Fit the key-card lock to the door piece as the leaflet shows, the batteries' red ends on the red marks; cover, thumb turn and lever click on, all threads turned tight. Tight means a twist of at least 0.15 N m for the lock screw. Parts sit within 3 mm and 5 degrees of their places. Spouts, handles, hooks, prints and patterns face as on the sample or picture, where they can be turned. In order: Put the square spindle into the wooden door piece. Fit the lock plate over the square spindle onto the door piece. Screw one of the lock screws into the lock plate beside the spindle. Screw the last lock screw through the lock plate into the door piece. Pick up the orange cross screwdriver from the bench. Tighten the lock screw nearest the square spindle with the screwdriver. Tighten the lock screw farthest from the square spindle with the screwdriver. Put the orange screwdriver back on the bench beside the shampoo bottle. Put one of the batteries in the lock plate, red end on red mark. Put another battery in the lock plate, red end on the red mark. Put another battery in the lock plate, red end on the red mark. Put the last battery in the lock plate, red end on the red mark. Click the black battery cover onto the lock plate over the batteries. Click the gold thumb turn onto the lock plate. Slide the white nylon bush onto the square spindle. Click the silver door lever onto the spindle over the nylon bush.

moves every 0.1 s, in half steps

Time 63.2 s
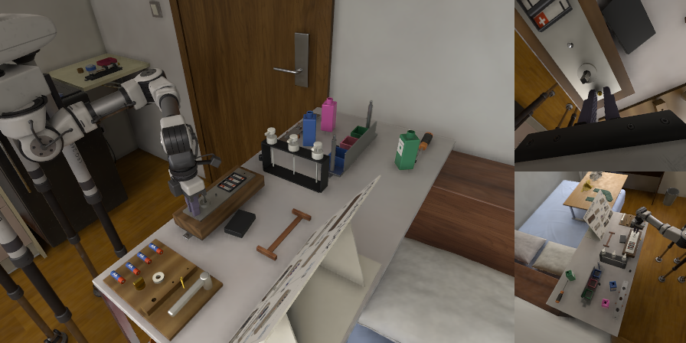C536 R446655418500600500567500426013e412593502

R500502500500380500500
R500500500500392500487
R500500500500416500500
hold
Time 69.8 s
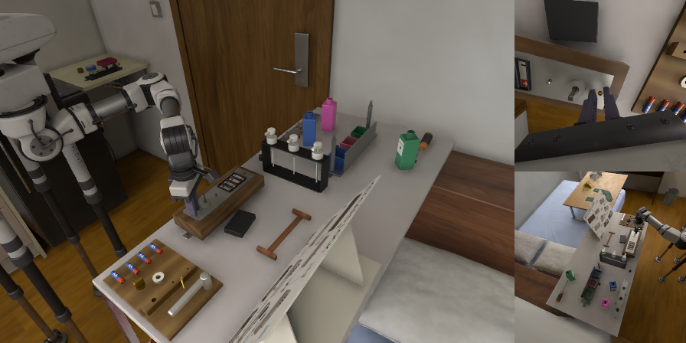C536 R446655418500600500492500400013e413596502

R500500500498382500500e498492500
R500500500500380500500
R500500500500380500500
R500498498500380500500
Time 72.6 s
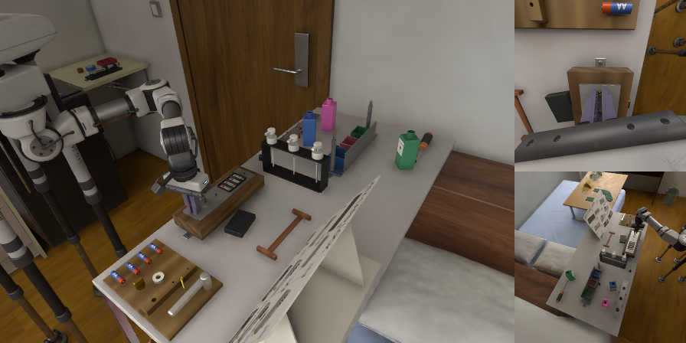C536 R446655418500600500414500551007e413602502

R500500500500620500500
R500500500500620500500e502514496
R500500500500620500500
R500500500500620500500
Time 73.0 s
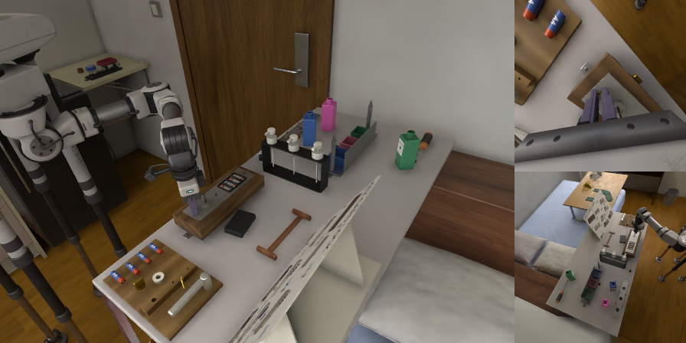C536 R446655418500600500469500595007e413604502

R500500500500620500500
R500500500502618500500
R500500500502618500500e502512498
R500500500502616500500
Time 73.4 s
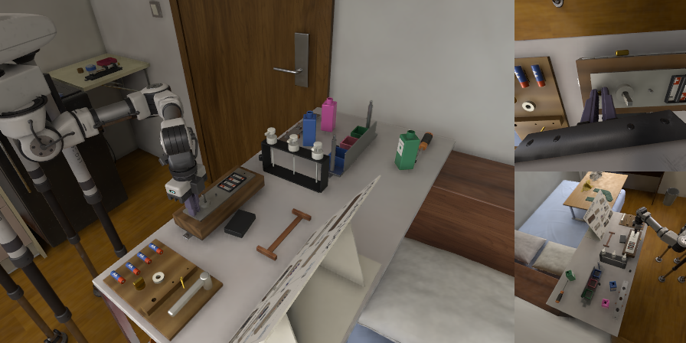C536 R446655418500600500556500583007e414605502

R500500500500598500500
R500500500500572500500
R500500500500540500500
hold
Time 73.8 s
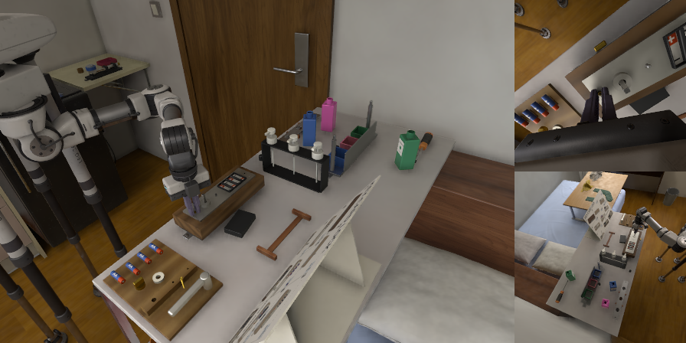C536 R446655418500600500586500551007e414606502

hold
hold
R500500500500500500510
R500500500500500500506
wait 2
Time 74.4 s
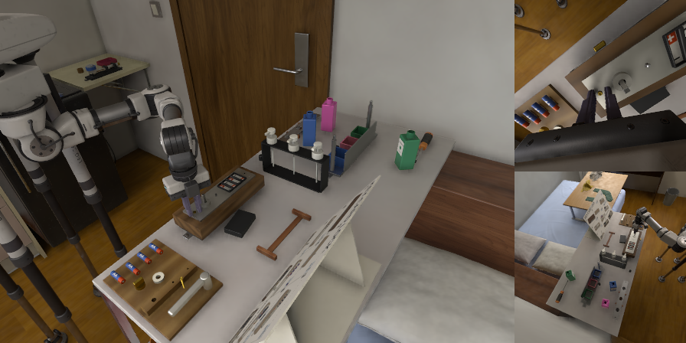C536 R446655418500600500586500551017e414606502

R500500500500488500500
R500500500500466500500
R500500500500436500500
R500500500500408500500
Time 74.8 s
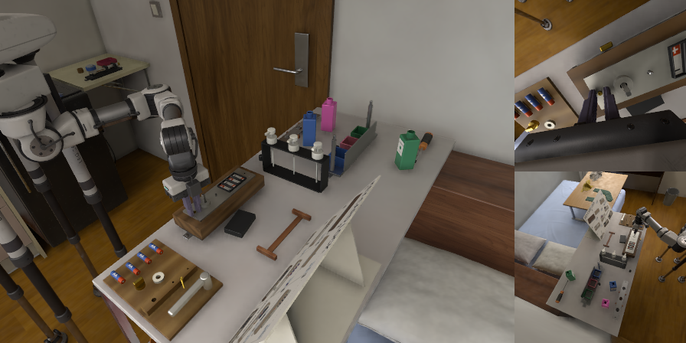C536 R446655418500600500573500568013e414605502

R500498500500388500500
R500498500500382500500
R500500500500380500500
R500500500500380500500e500498500
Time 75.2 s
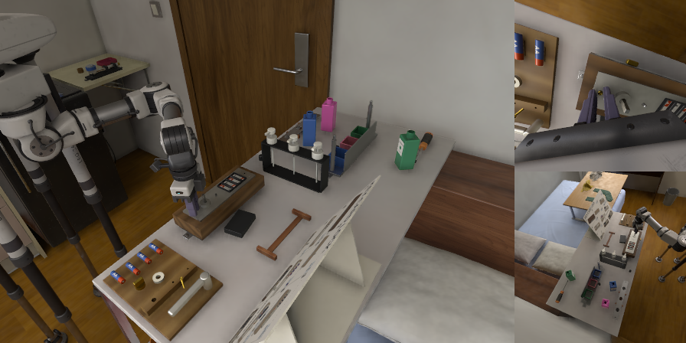C536 R446655418500600500503500600013e414603502

R500500500500380500500
R500500500498380500500
R500500500498380500500
R500500500500380500500
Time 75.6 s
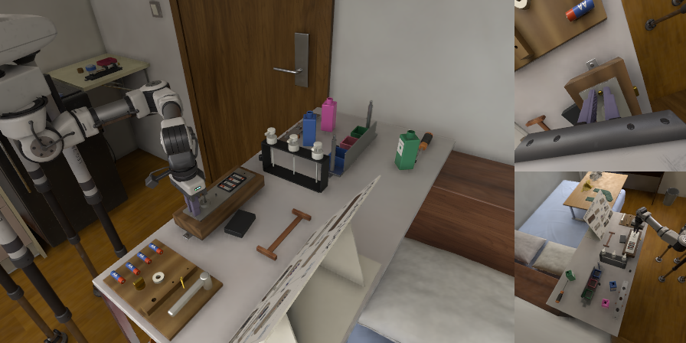C536 R446655418500600500429500570013e413602502

R500500500500382500500
R500500500500382500500e500496500
R500500500500380500500
R500500500500380500500
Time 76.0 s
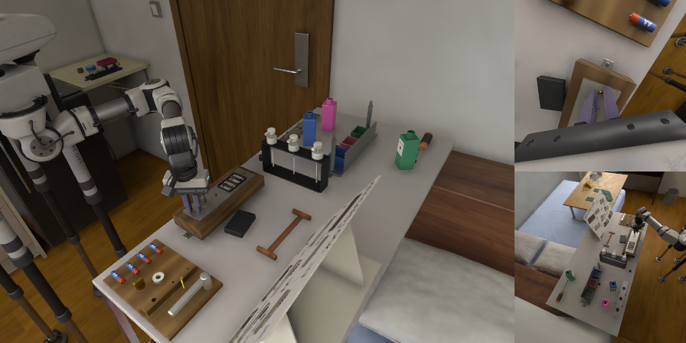C536 R446655418500600500400500506013e413601502

R500500500500380500500
R500500500500380500500
R500500500500380498500
R500500500500380498500
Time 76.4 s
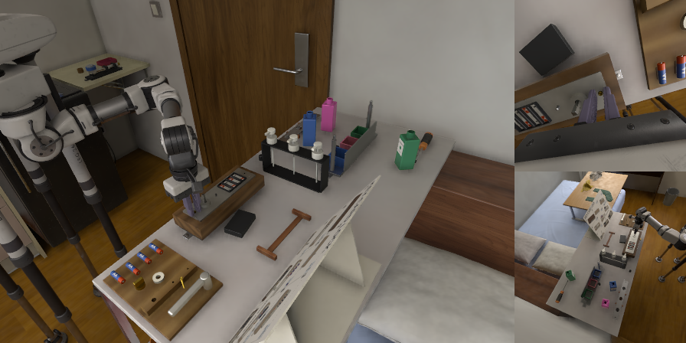C536 R446655418500600500435500424013e413598502

R500500500500382500500e498494504
R500500500498382500500
R500500500498380500500
R500500500500380500500
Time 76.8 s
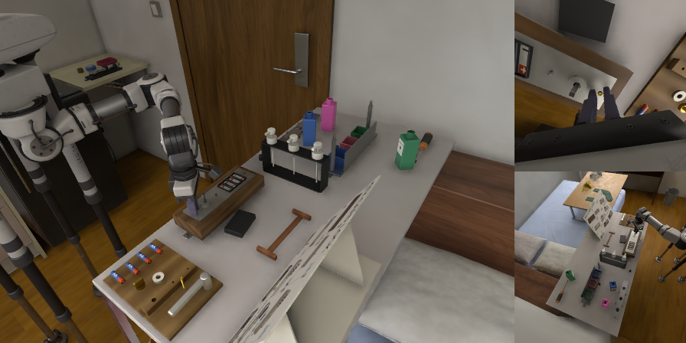C536 R446655418500600500512500401013e413596502

R500500500500380500500
R500500498500380500500
R500500500500380500500
R500498500500382500500e498488500
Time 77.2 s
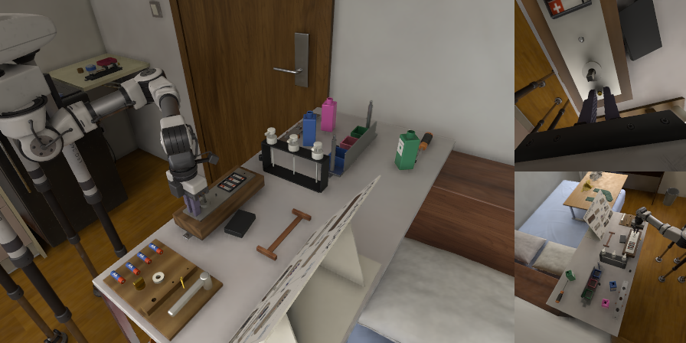C536 R446655418500600500581500441013e412592502

R500498500500394500487
R500500500500414500500
R500500500500456500500
R500500500500508500500
